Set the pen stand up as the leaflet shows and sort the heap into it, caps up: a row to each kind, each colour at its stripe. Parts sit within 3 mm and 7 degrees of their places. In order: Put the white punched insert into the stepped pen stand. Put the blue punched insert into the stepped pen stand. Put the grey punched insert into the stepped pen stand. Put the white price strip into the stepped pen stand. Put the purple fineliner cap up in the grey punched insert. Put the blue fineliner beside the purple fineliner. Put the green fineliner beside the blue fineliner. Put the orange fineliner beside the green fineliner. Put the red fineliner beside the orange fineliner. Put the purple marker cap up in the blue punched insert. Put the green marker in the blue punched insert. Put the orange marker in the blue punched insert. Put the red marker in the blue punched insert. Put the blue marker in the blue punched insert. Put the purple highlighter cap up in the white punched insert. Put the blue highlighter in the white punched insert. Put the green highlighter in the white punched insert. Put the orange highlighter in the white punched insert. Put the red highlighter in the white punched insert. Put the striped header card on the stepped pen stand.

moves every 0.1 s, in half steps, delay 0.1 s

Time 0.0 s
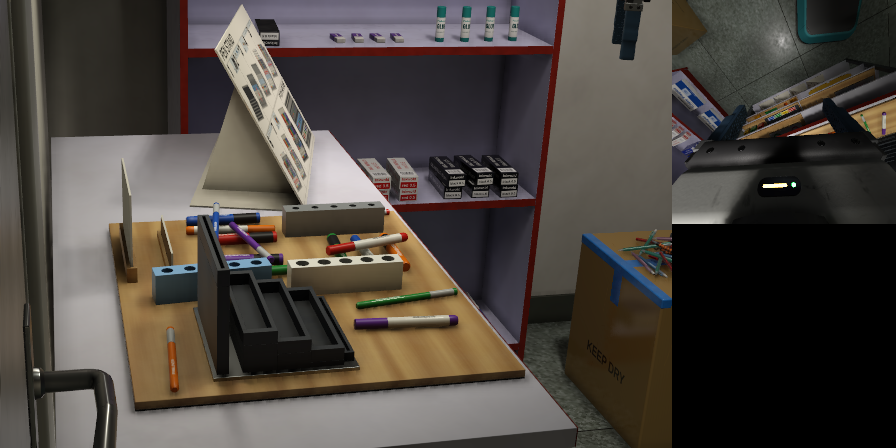C520 R614579666499600501486501401110e657481593

hold
B503500504
B511500514
B520501529
R493502498 B529501545
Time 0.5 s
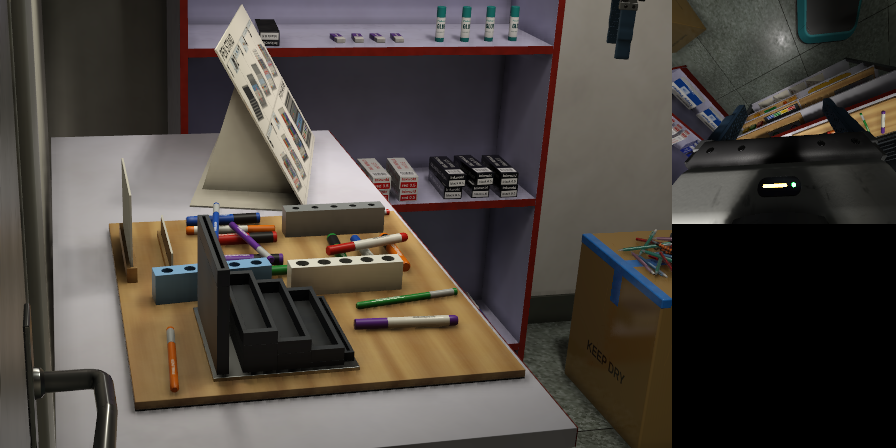C520 R610579666499600501487501401110e654481593

B537501558
R497500500 B543502572
B546503582
B546503586
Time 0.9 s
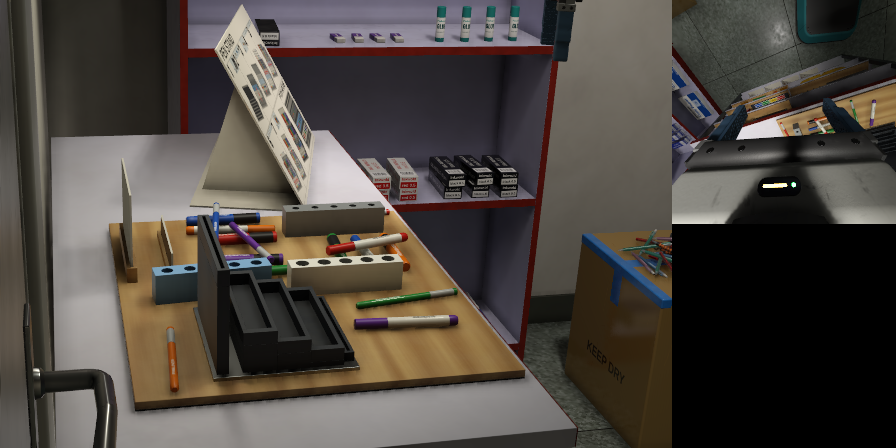C520 R577579655499600501502501400110e631481590

B544505587
B541507580
B533506568
B523507552
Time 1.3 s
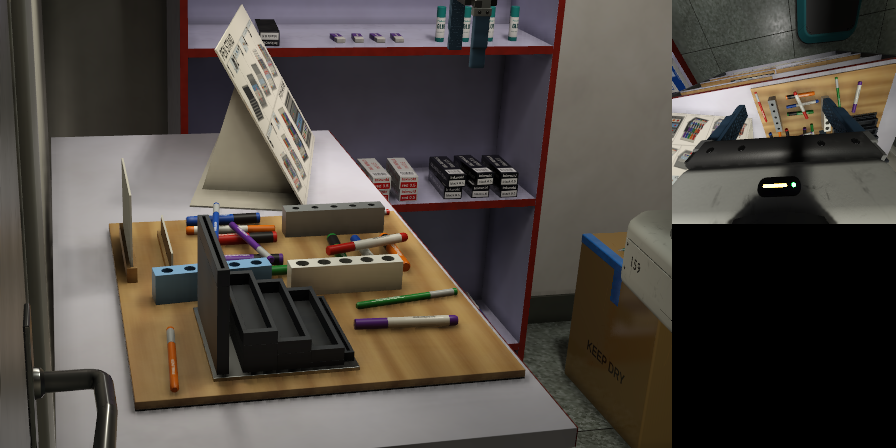C520 R543580636500600501522501402110e609481583

B514511523
R504498499
hold
hold
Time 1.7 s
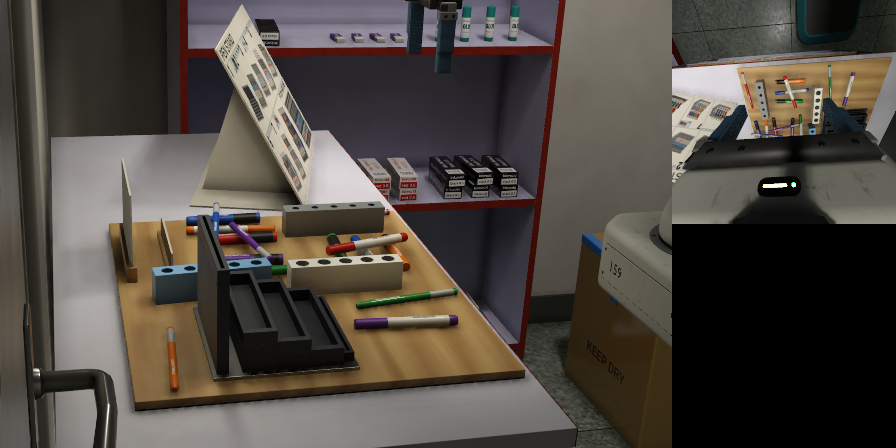C520 R538579632499600501526501403110e605481581

hold
hold
R501500502
hold
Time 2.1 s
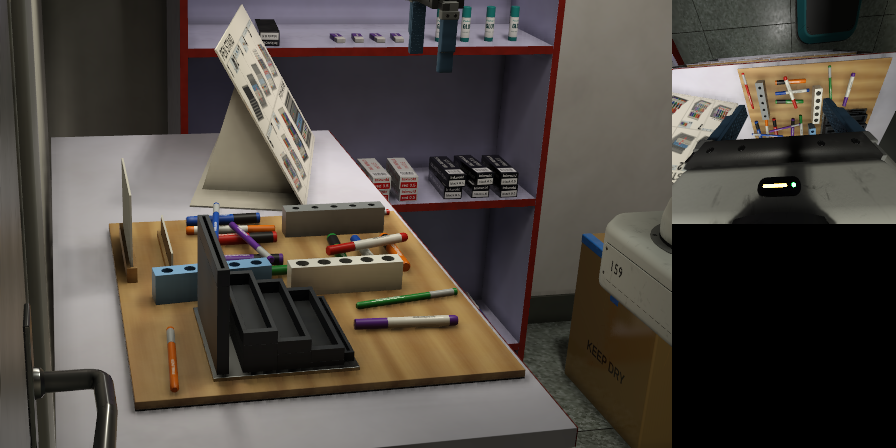C520 R538579632499600501526501403110e605481581

hold
R488504484500500500460 B500500500
R474512467499500498460
R465536451500500497460
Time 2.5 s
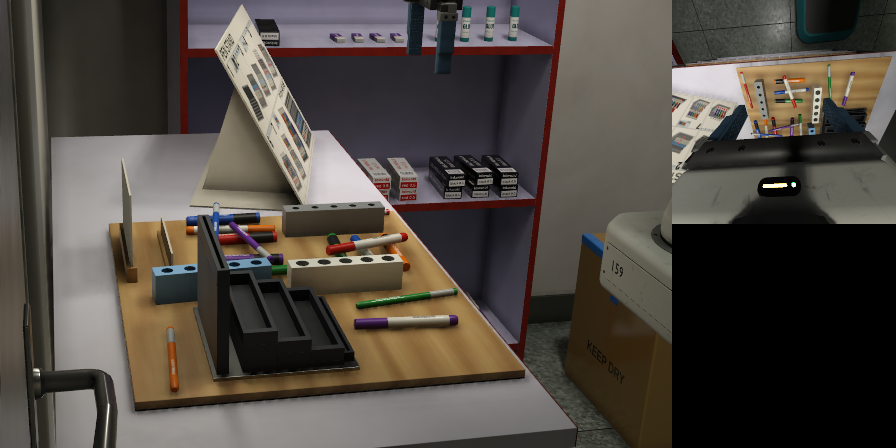C520 R535581628500600500526500403107e604482581

R457562445502500499460
R456576443500502500460
R460578445500502500460
R461580447500500500461
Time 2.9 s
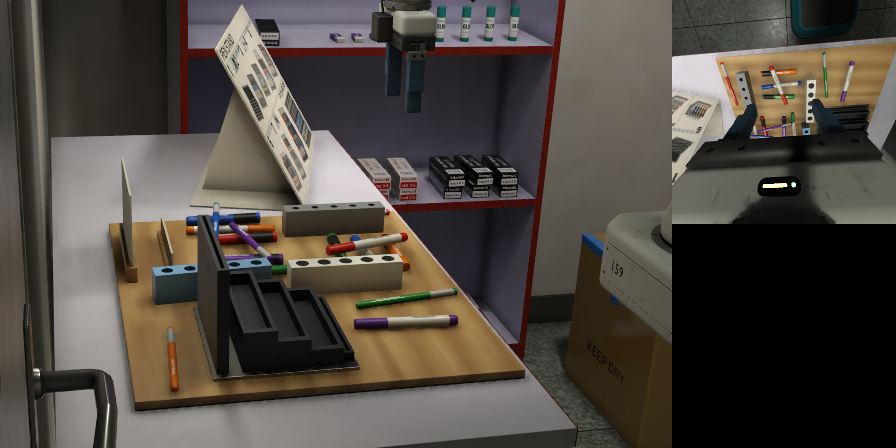C520 R526596616501600501525501403071e594485582

R461580447
R462582448
R465584451
R466586453499500498500
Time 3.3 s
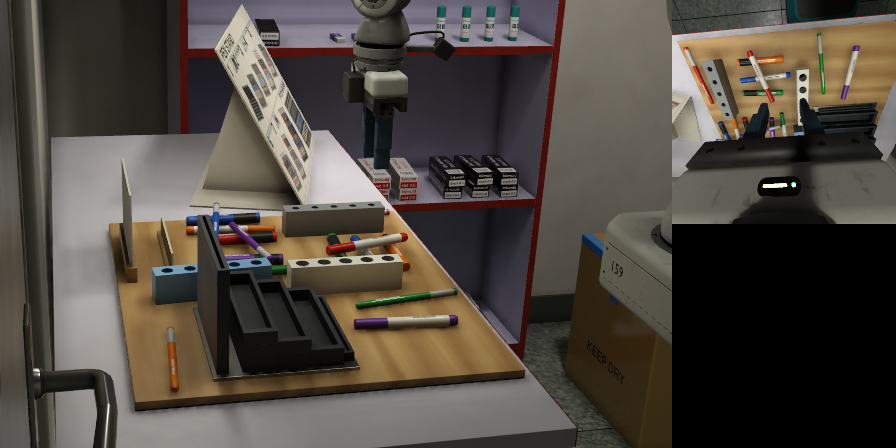C520 R517614605501600501525501403041e579491582

R466586456
R469582460
R477572467
R486558478
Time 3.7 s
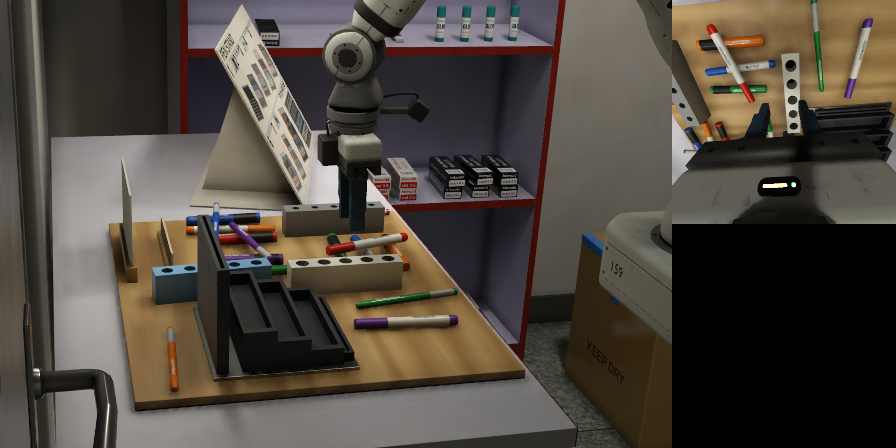C520 R511632596502600500525500403041e565500582

R491542489
R496522495
hold
hold
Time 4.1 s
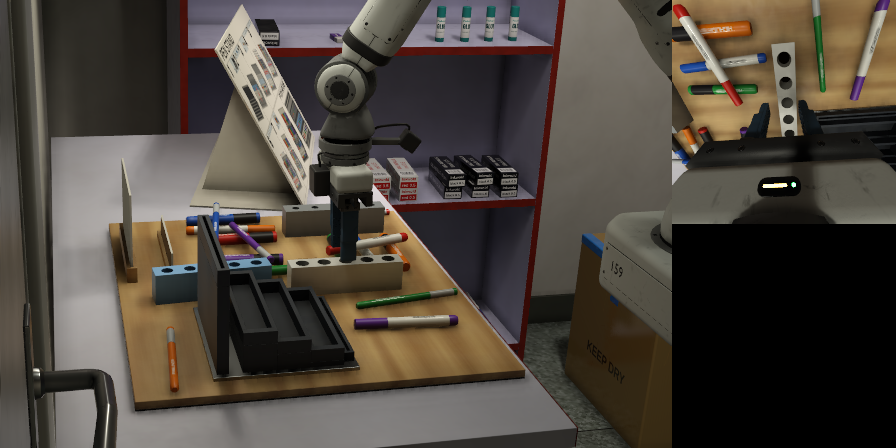C520 R509638594502600500525500403041e560504582

hold
R504504499
R509508498498502501500
R506516498
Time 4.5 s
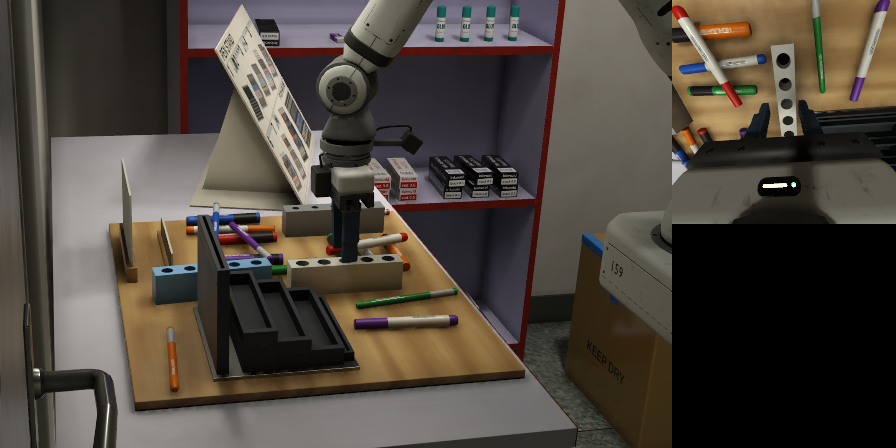C520 R510639594501600500525499403041e560504582

R503522500500500500500
R500524500
R500520500500500500460
R502512499
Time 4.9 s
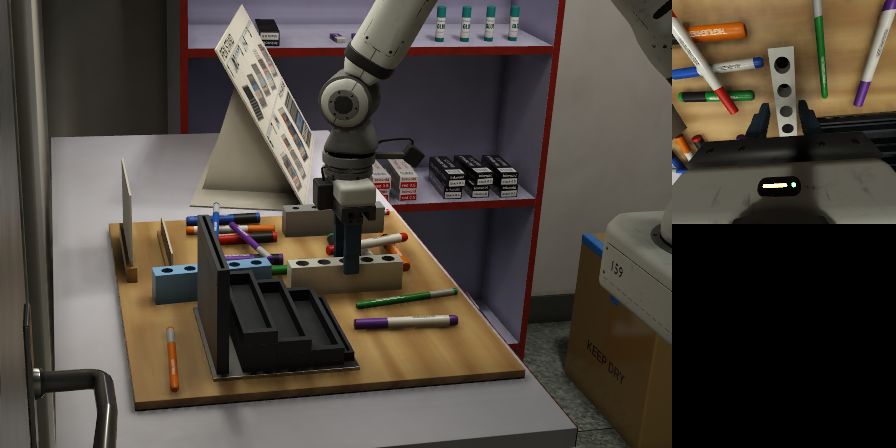C520 R511644594502600500525499403038e558507583

hold
R500500500
hold
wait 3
R499482498500494500500
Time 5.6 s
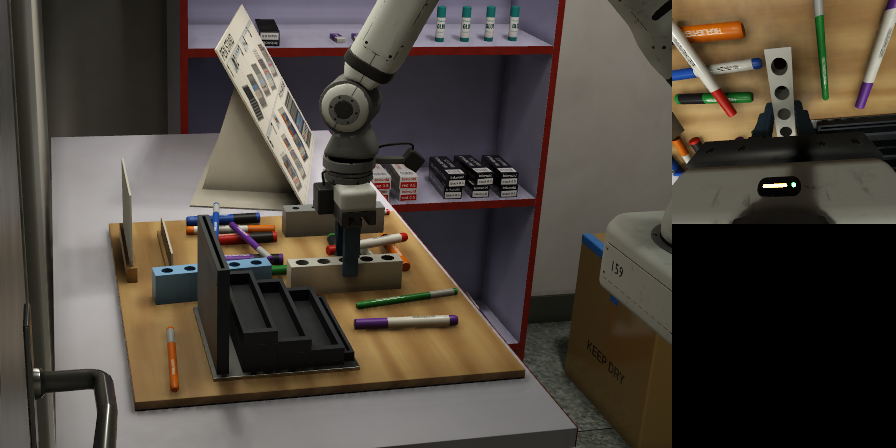C520 R511644594502600500525499403028e557507583

R498462497501486502500
R498456491500476503500
R497462487500470503500
R494468482500466503500
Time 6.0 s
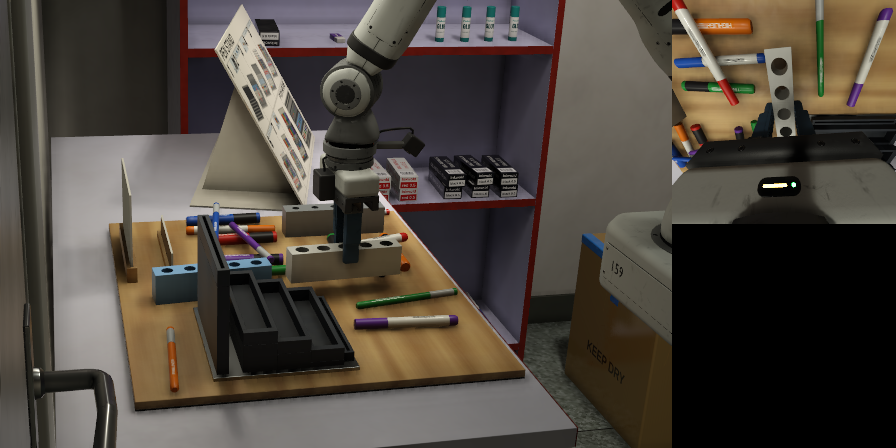C520 R510637593500600500537500407028e562502580

R493472478500464503500
R492474473500464503500
R491476469500466503500
R490480467500466503500
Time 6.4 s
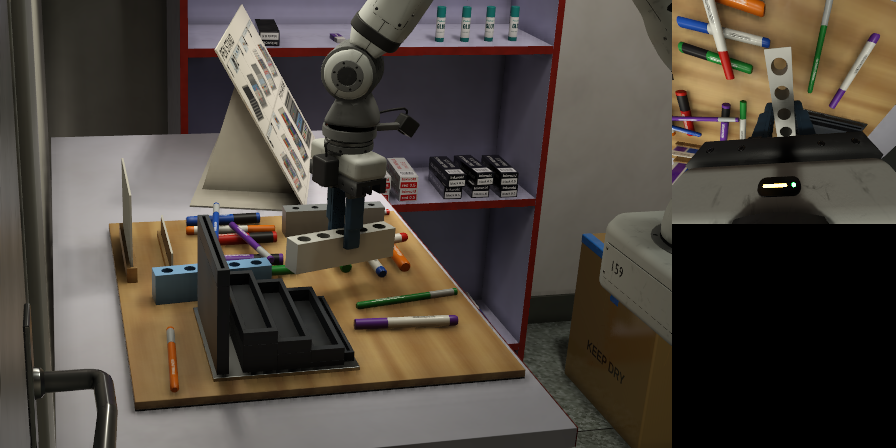C520 R509631587498600500561501421028e566499577

R490484465500464503500
R489488463501464504500
R491490462501466504500
R491492462500466503500
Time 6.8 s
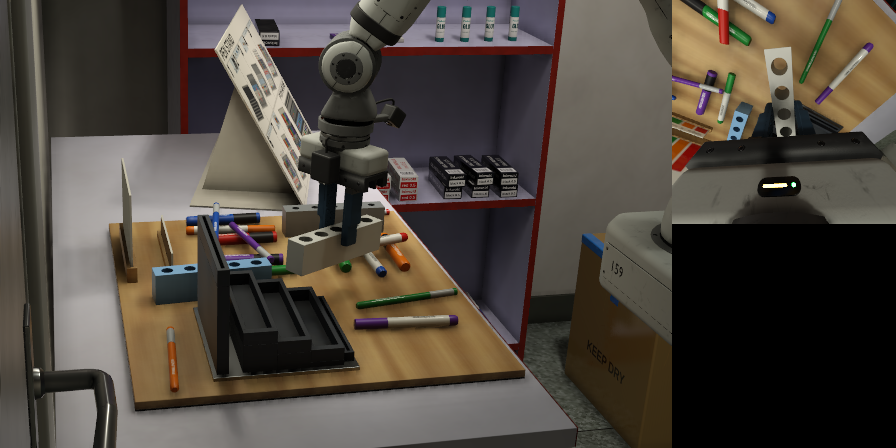C520 R506628579495600500580504440028e567497572

R489494460498464504500
R489498460498464504500
R491500462500466503500
R489504463500466503500
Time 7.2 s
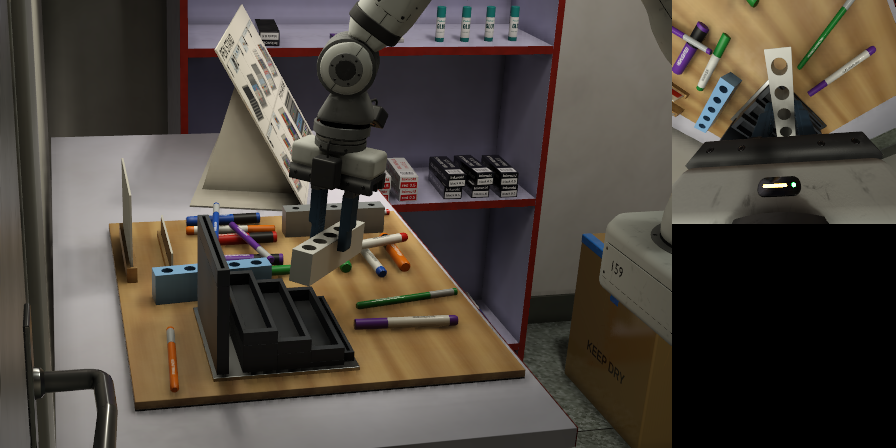C520 R504627571493600498593505463028e567497569

R490506465500464503500
R493508468500464503500
R494510469500466503500
R494512472500466503500
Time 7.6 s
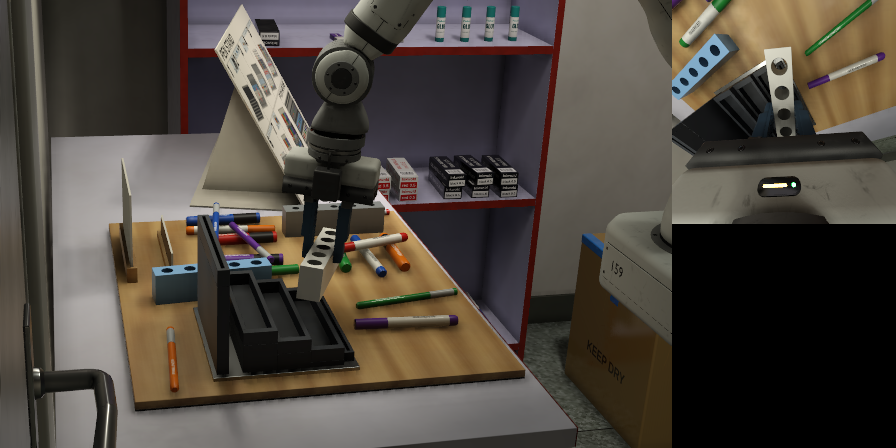C520 R502629563492600496599507489028e565499565

R493514475500466503500
R495516481498468504500
R497516487498472504500
R500516493500478503500
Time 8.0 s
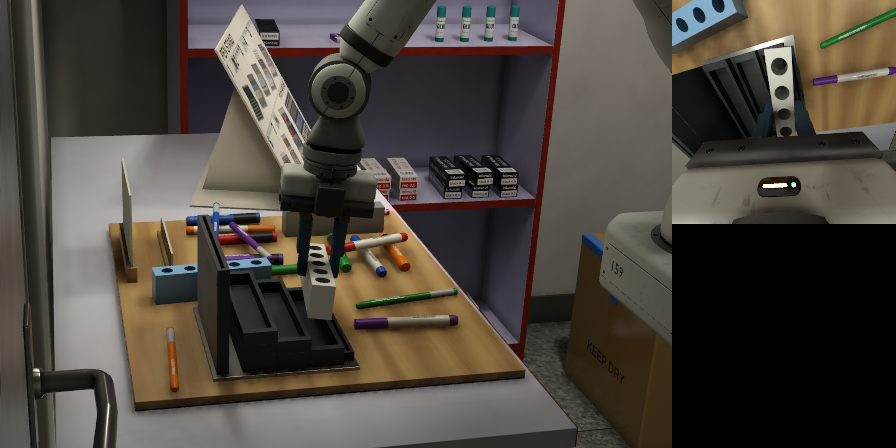C520 R501632558491599494598510514028e562501564

R499516496501484502500
hold
hold
hold
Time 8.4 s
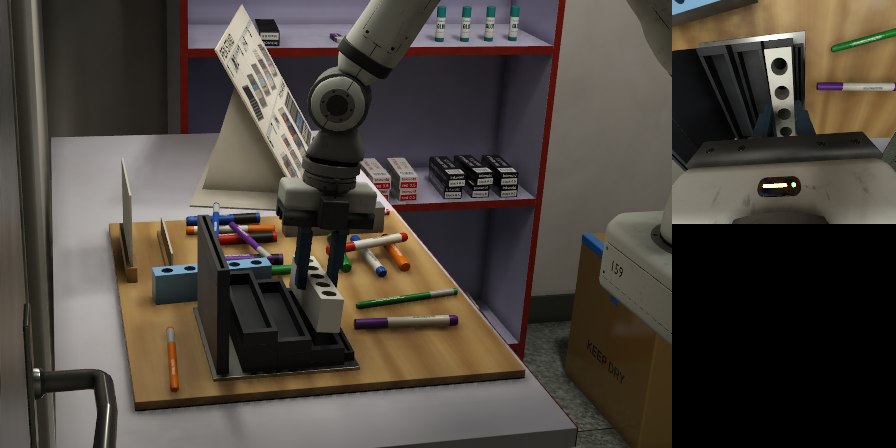C520 R500635557491599494597511524028e561502563

hold
R502504499501500502500
R502508499505500504500
R503508500
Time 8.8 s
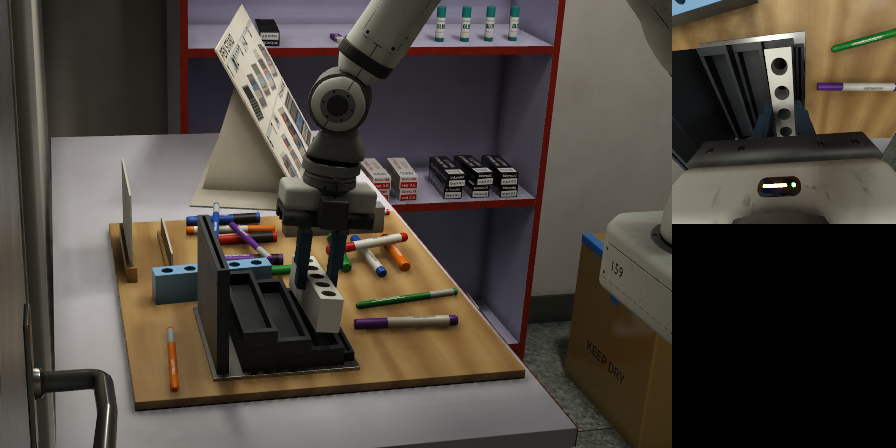C520 R500635557490599494596511524028e561502563

R505506504
R504504505500500497500
R501506504501500494500
R497512502503500490500
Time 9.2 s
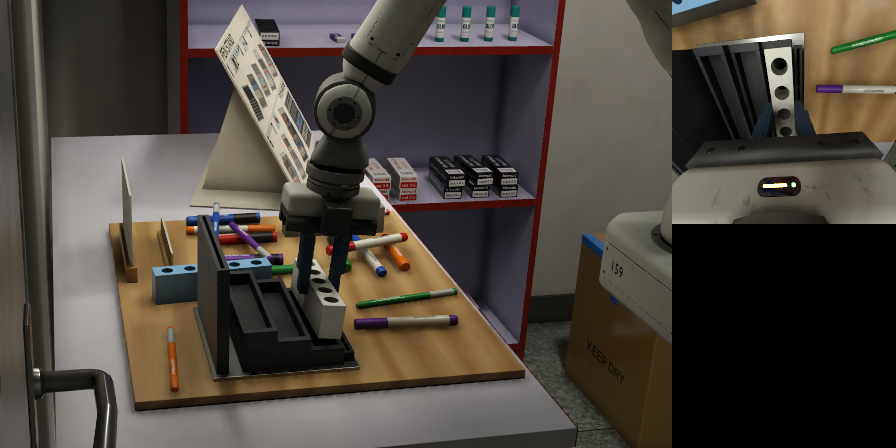C520 R501636558490599496596511524028e560503563

R493516498505500486500
R494520495507500487500
R494528495509502493500
R495528494
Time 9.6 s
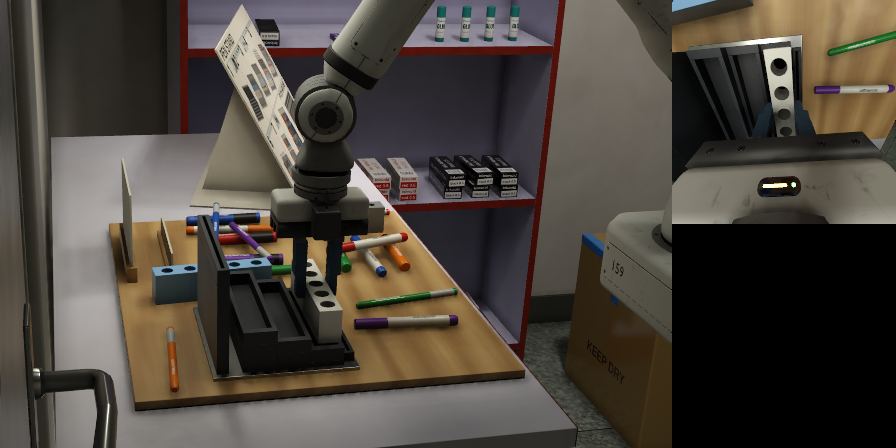C520 R500638558500600501597500524028e556506561

hold
hold
R499512496
R499506496
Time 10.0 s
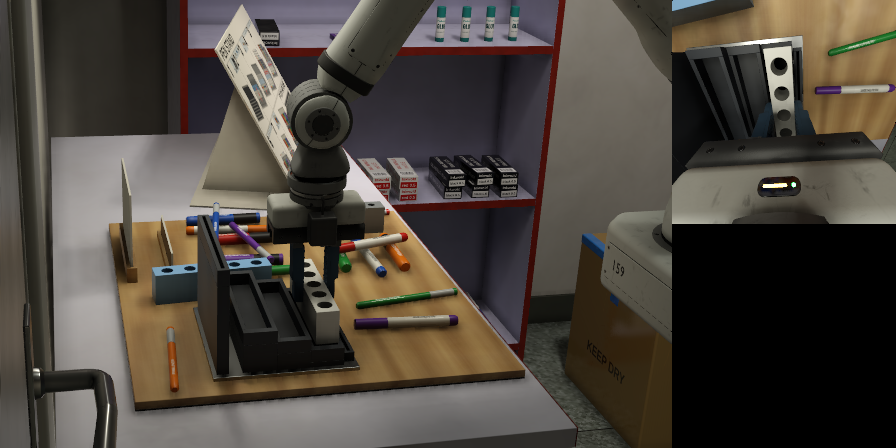C520 R500638558500600503597500524028e556506560

R500498497
R502490499
R502486499495500506500
R500488497493498513500
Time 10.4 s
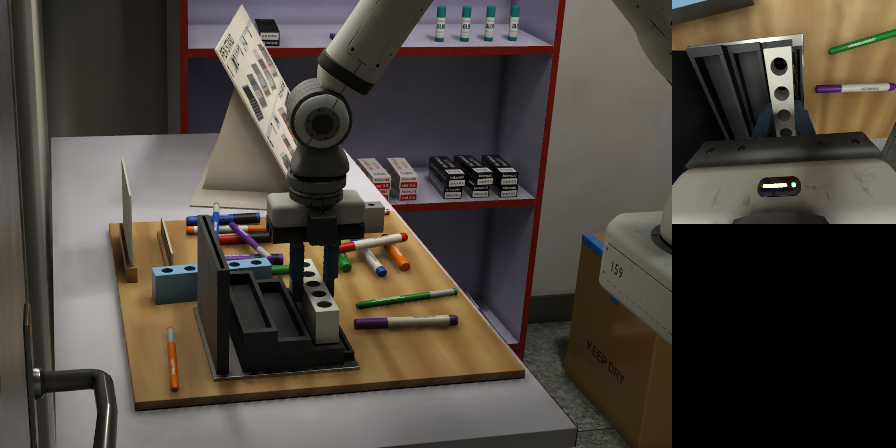C520 R500637557499600502597500524028e558505561

R502490496491500517500
R503492498491500515500
R502494499495500509500
hold
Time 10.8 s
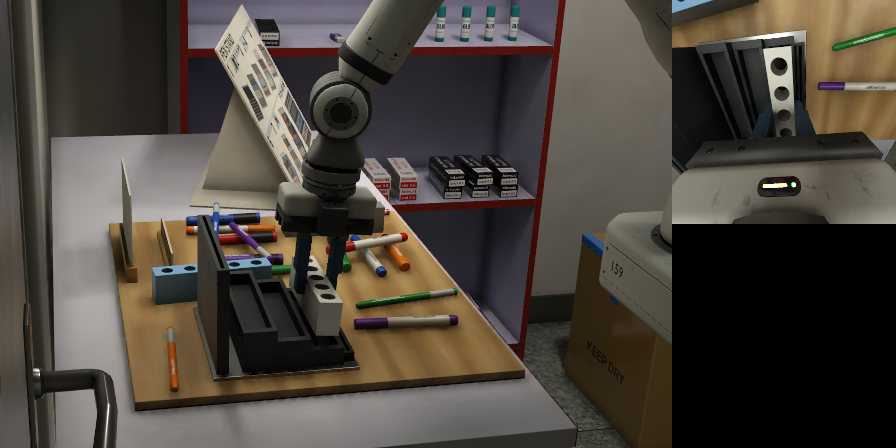C520 R500635556488599496596513524028e561502562

hold
hold
R500508500
R500514500
